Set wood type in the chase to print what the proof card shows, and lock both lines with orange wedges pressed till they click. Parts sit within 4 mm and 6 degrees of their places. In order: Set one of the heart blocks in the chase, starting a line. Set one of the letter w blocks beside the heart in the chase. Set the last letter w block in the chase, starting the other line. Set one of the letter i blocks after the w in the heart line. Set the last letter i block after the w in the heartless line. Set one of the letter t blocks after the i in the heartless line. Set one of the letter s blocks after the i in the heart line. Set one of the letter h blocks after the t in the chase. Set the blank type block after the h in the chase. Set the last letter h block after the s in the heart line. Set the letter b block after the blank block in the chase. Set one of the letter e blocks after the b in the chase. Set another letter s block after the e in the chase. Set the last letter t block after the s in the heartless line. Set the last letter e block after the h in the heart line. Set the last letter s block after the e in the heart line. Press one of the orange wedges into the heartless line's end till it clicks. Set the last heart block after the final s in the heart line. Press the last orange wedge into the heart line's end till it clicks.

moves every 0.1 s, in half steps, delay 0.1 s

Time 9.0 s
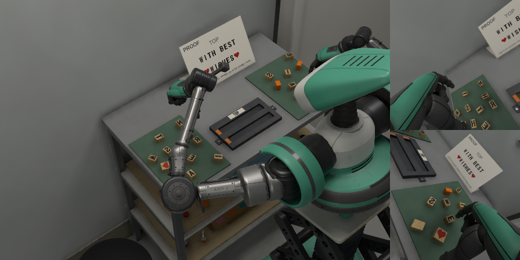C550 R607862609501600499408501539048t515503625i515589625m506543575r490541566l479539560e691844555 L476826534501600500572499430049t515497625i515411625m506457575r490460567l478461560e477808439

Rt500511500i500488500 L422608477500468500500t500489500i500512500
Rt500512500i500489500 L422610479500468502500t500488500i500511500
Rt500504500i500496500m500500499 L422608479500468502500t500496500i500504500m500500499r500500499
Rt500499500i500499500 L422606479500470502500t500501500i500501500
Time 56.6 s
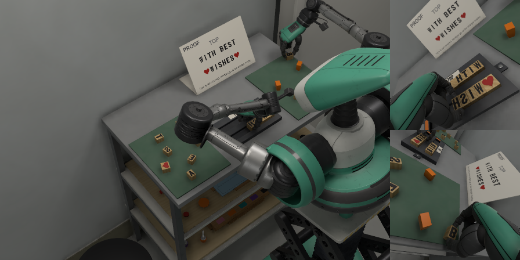C550 R581868654501600500406501465012t515528624i515565625m507544566r491540559l479540553e642816594 L537871561500600500560500420015t516474624i515434625m507455562r490457556l478458550e488791492

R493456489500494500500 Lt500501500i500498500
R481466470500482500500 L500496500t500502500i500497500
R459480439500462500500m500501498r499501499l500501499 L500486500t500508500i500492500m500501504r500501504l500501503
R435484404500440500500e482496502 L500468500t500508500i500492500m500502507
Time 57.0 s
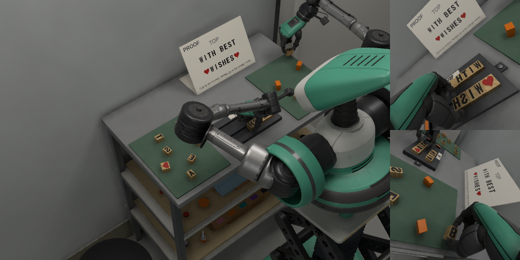C550 R578861650501600500409501457012t515528624i515565625m507544564r491541557l479541552e643814594 L537870561500600500560500420018t516476624i515431625m507455563r490457556l478458551e488791492

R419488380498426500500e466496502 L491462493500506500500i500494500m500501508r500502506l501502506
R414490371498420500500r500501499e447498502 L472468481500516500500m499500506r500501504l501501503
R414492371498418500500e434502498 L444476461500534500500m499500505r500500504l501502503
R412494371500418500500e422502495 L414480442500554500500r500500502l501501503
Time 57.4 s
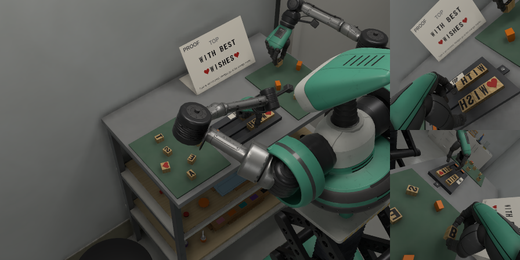C550 R563859627500600501441501419012t515528624i515565625m507545563r490542556l478542551e634814595 L533864559500600500554500416028t516483624i515423625m506456572r490459562l478460556e483788481

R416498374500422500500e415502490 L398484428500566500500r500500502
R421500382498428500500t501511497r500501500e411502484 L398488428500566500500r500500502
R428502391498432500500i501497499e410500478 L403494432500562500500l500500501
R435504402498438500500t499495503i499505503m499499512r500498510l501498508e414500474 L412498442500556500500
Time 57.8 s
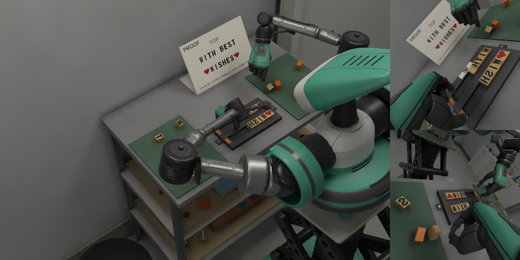C550 R546859603500600501491501400000t516541621i517553622m507545562r490543556l478542551e617814592 L514861546500600500514500401028t516483624i515423625m506457574r490459565l479461559e477793445

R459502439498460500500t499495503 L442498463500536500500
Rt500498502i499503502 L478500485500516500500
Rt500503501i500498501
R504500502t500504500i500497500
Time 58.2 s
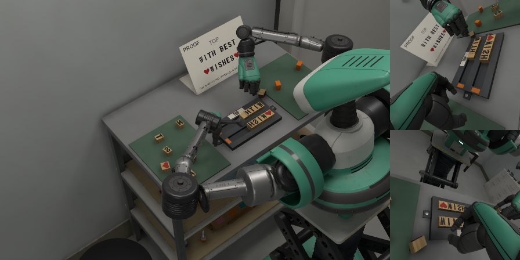C550 R539859592501600500515500401000t515537624i516558625m506544574r490540566l479539559e609814589 L504861539500600500492500400028t516483624i515423625m506457574r490459565l479461559e479797435

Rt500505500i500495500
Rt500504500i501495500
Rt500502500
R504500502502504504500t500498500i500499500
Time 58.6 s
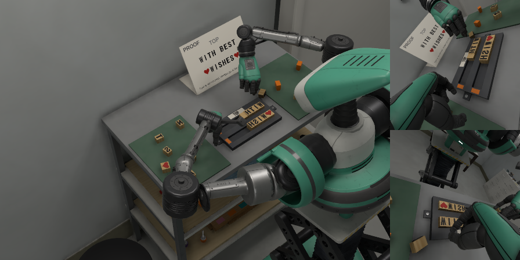C550 R539859592500600500514500401000t515541625i516554626m506544574r490540566l479539559e609814589 L504861539500600500493500400028t516483624i515423625m506457574r490459565l479461559e479797435

R509500505501508512500t500490500i499510501
R515500510501514524500t500483500i499511499
R521502512504522537500t500484500i499517499
R526504515507526543500
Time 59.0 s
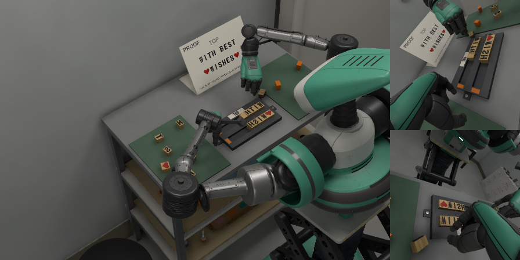C550 R541860594489599502507502400009t515529625i516561627m506544574r490540566l479539559e621816593 L504861540500600500493500400028t516483624i515423625m506457574r490459565l479461559e479797435

R528506515509528543500
R526506515511526544500
R525508513513526544500
R525508513515524542500
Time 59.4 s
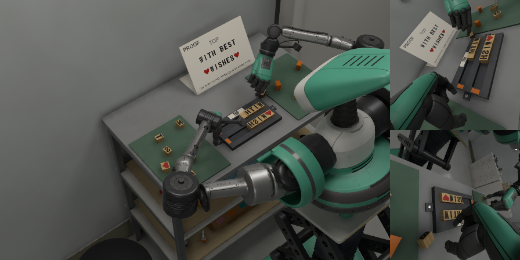C550 R545861598458590516484510402021t515522625i515572626m506544574r490540566l479539559e645821593 L504861540500600500493500400028t516483624i515423625m506457574r490459565l479461559e479797435

R525510513517524542500e607504476
R525510513519524541500
R523510513520522539500
R519510508517516530500
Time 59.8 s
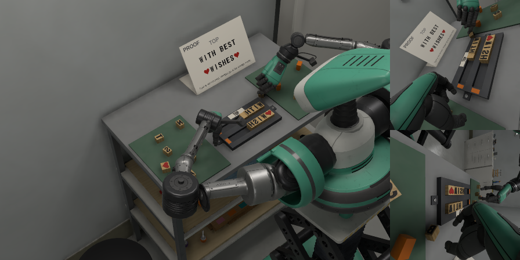C550 R549862601442574532467514407021t515522625i515572626m506544574r490540566l479539559e665821588 L504861540500600500493500400028t516483624i515423625m506457574r490459565l479461559e479797435

R511506505514512520500
R506504503509506511500
hold
R500500500500500502500
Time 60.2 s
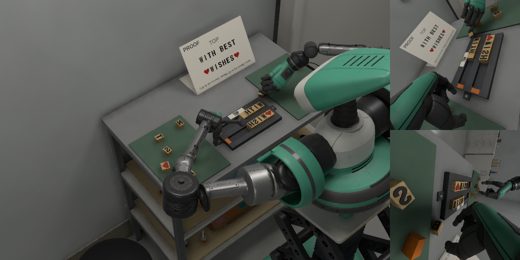C550 R551863602435563543458517411021t515522625i515572626m506544574r490540566l479539559e671821585 L504861540500600500493500400028t516483624i515423625m506457574r490459565l479461559e479797435

hold
hold
R500510500
R500520500
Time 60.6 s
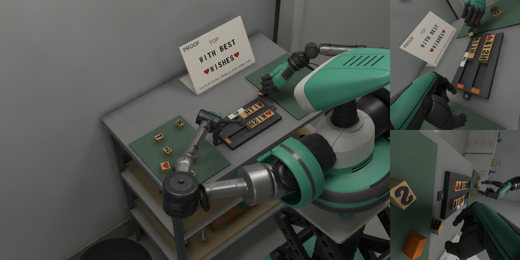C550 R551863602435563542458517411021t515522625i515572626m506544574r490540566l479539559e671821585 L504861540500600500493500400028t516483624i515423625m506457574r490459565l479461559e479797435

R500536498
R498544498
R498540498
R500526500
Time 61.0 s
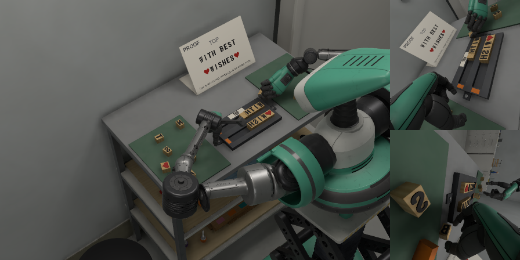C550 R550871602435563542458517411020t515522625i515570625m506544574r490540566l479539559e670824585 L504861540500600500493500400028t516483624i515423625m506457574r490459565l479461559e479797435

R500516498
Ri499504500
hold
Ri500505501
Ri500506501
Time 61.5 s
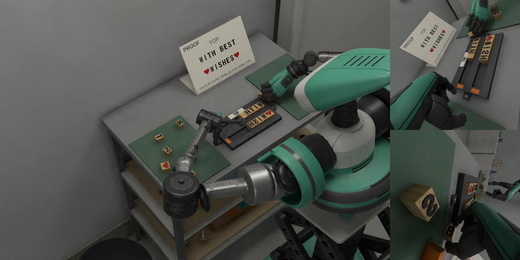C550 R550872602435563542458516411019t515522625i515569625m506544574r490540566l479539559e670824585 L504861540500600500493500400028t516483624i515423625m506457574r490459565l479461559e479797435

Rt500507500i500498501
Ri500497501
Rt500507499i500496500
Rt501504499
Rt501509498i501493498m500500499r500500499l500500499
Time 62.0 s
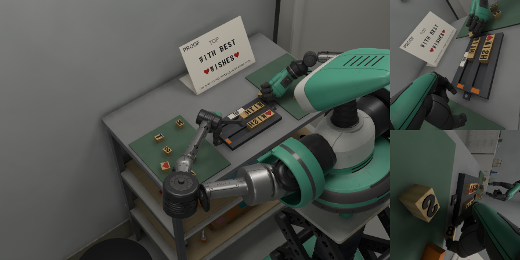C550 R550872602435563542458516411014t515526625i515566626m506544574r490540566l479539559e670824585 L504861539500600500493500400028t516483624i515423625m506457574r490459565l479461559e479797435

Rt502514496i502488496m500500497r500500497l500500497
Rt502516496i503486496
Ri502487496m500500497r500500497l501500497
Rm500500497r500500497
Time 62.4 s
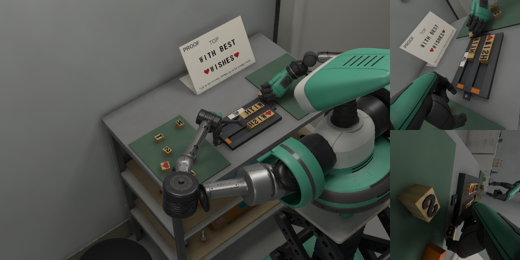C550 R550872602435563542458517411012t515527624i516565625m506544571r490540563l479540556e670824585 L504861539500600500493500400028t516483624i515423625m506457574r490459565l479461559e479797435

Rm500500497r500500497l500500498
hold
R500498500m500500497r500500497l500500498
R500490500
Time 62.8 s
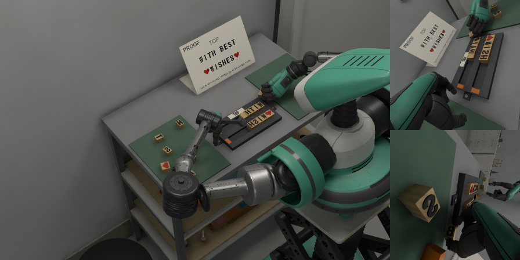C550 R550872602435563542458517411012t515527625i515565625m506544567r490540559l479540553e670824585 L504861540500600500493500400028t516483624i515423625m506457574r490459565l479461559e479797435

R500476500m500500497r500501497l500501498
R500454500t501511497i501491498m500500497
R500440500t501507498i501495499l500501499
R500448502m500501499r499502500l500501500
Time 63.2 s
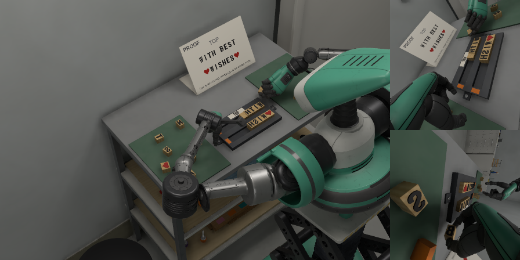C550 R550865602435563542458517411012t515527624i515566625m506544564r490541557l478541552e670822585 L504861540500600500493500400028t516483624i515423625m506457574r490459565l479461559e479797435

R500464500498500498500m500501501
R500482502496506496500i501493498
R499492506493512491500e491488507
R501498512488522482500
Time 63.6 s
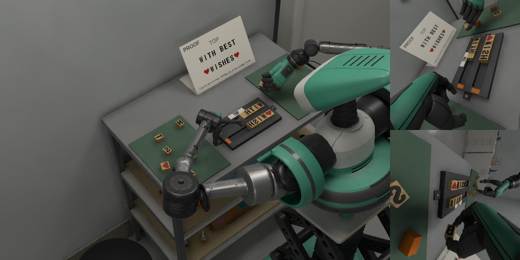C550 R550860603439566543455516412013t515527624i515566625m506545565r490543557l478541552e670820586 L504861540500600500493500400028t516483624i515423625m506457574r490459565l479461559e479797435

R500496516483532476500
R500496518479536473500
R500496520477536475500
R502498520476536477500
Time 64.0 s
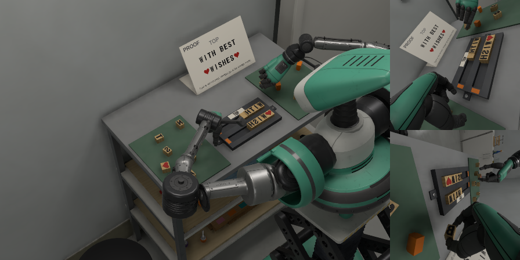C550 R551860606461581544439513422013t515527624i515566625m506545565r490543557l478541552e664818589 L504861540500600500493500400028t516483624i515423625m506457574r490459565l479461559e479797435

R502498520474536477500
R502498520472534479500
R501498522472534481500
R503498523472534483500
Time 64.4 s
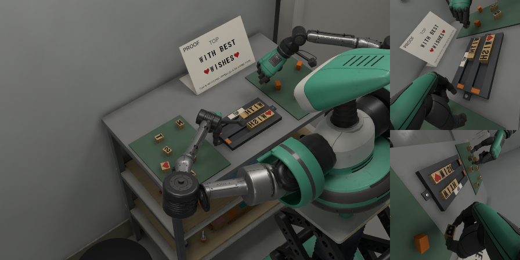C550 R553861610484593534423510437013t515527624i515566625m506545565r490543557l478541552e657818591 L504861540500600500493500400028t516483624i515423625m506457574r490459565l479461559e479797435

R503498523472534483500
R503498525470534484500
R503500525469534486500
R503500525469534488500e479494506
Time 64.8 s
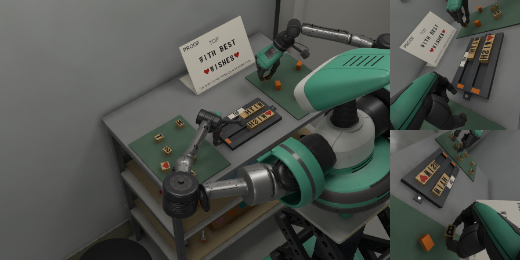C550 R554861615502599513410508457013t515527624i515566625m506545565r490543557l478541552e652818593 L504861540500600500493500400028t516483624i515423625m506457574r490459565l479461559e479797435

R505500525469532490500e481494504
R507500525467532492500
R507500525466532494500
R507502525466534496500
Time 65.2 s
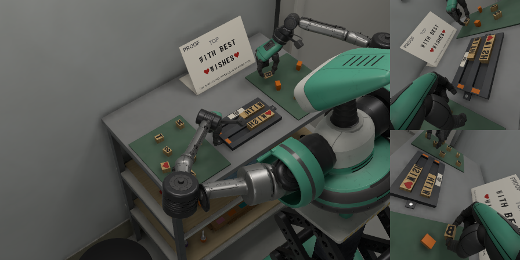C550 R555861618508599492403505474013t515527624i515566625m506545565r490543557l478541552e648817593 L504861540500600500493500400028t516483624i515423625m506457574r490459565l479461559e479797435

R507502525468534498500
R507502525468532500500
R507502523466530502500
R509502523467530504500
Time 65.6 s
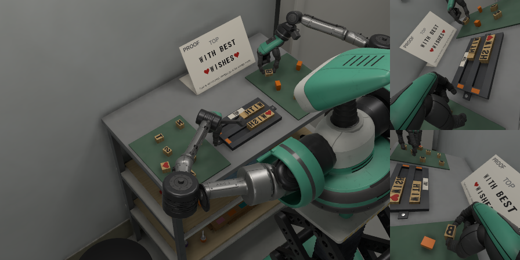C550 R556861622503594467400502496013t515527624i515566625m506545565r490543557l478541552e647819593 L504861540500600500493500400028t516483624i515423625m506457574r490459565l479461559e479797435

R509502523469528505500
R508502519477522503500
R505502511484516502500
R504510504492508501500
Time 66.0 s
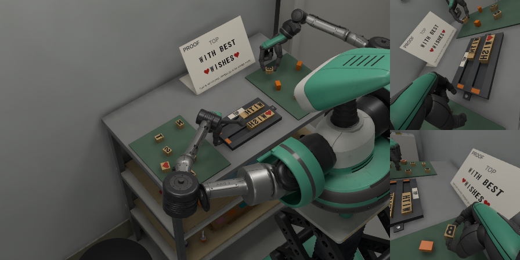C550 R558861626495587452401500512013t515527624i515566625m506545565r490543557l478541552e647821593 L504861540500600500493500400028t516483624i515423625m506457574r490459565l479461559e479797435

R502518500t500506499r500500501l501500501
R500532500
R500540500
R500536500e498506500
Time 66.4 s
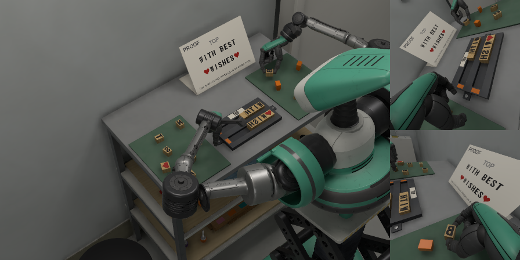C550 R558867626494587450401500513013t515527624i515566625m506545565r490542558l479541553e646824592 L504861540500600500493500400028t516483624i515423625m506457574r490459565l479461559e479797435

R500524498
hold
R500502500
hold
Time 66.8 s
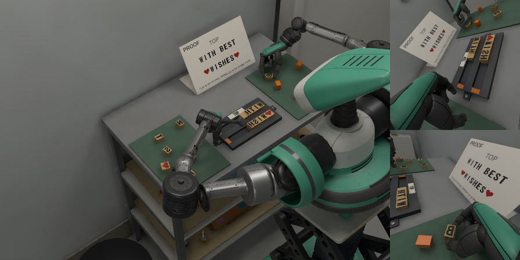C550 R558870626494587450401500513013t515527624i515566625m506545565r490543558l479541553e646824593 L504861540500600500493500400028t516483624i515423625m506457574r490459565l479461559e479797435

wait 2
Rt500503499i500497499
Rt501500500i500499500
Rt500499500i500501500
Rt500498500i500502500
Rt500498500i500502500
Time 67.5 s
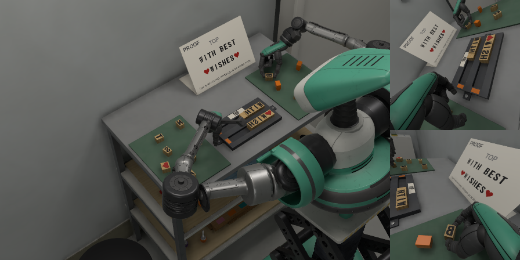C550 R558870626494587450401500513016t515526625i515567625m506545565r490543558l479541553e646824593 L504861540500600500493500400028t516483624i515423625m506457574r490459565l479461559e479797435

Rt500497500i500503500
Rt500492500i500508500m500499503r500499502l500499502
Rt500493500m500499505r500498504l500498503
Rm500499507r500500504l500499502
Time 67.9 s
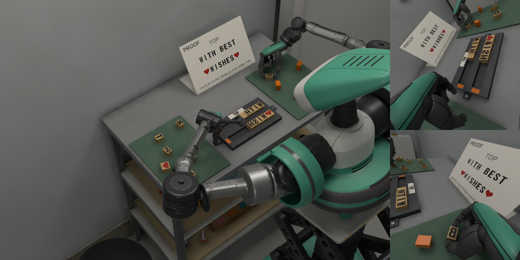C550 R558870626494587450401500513024t515520625i515573625m506544567r490542560l478541554e646824593 L504861540500600500493500400028t516483624i515423625m506457574r490459565l479461559e479797435

Rm500500506r500501503l500500502
Rr500500502l500500502
Rm500500502r500500502
Rl500500502
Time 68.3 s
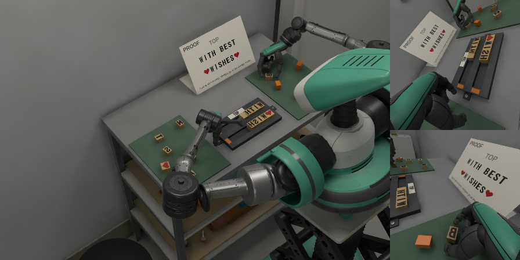C550 R558870626494587450401500513028t515517624i515576625m506544574r490542564l478540558e646824593 L504861540500600500493500400028t516483624i515423625m506457574r490459565l479461559e479797435

Rr500499501
Rr500499501
Ri500501500r500499501
R500492500
R500484500l501499501
R500470500
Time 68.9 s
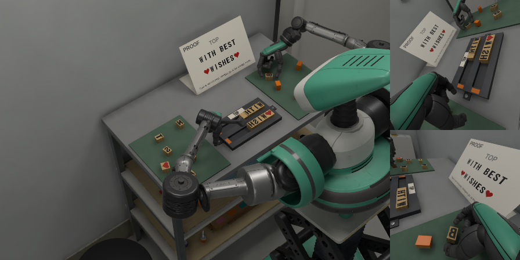C550 R558869626494587450401500513028t515517624i515577625m506543574r490540566l478540559e646823593 L504861540500600500493500400028t516483624i515423625m506457574r490459565l479461559e479797435

R500464500
R500468500
R502478498
R500488498506500499500
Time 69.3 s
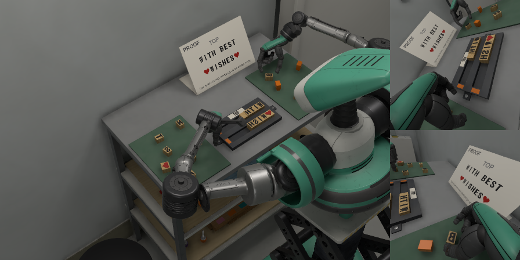C550 R558863626494587451401500513028t515517624i515577625m506543574r490540566l479539559e647822593 L504861540500600500493500400028t516483624i515423625m506457574r490459565l479461559e479797435

R500492498514500500500
R498494496525500497500
R501494494535500496500
R499494492539500494500
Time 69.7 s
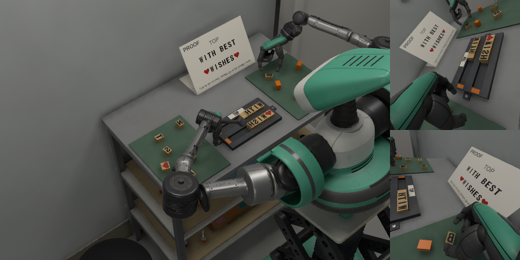C550 R558862626496593465401500513028t515517624i515577625m506543574r490540566l479539559e651820593 L504861540500600500493500400028t516483624i515423625m506457574r490459565l479461559e479797435

R501494494541500495500
R499494494539500494500
R499496494537500496500
R499496494529500497500
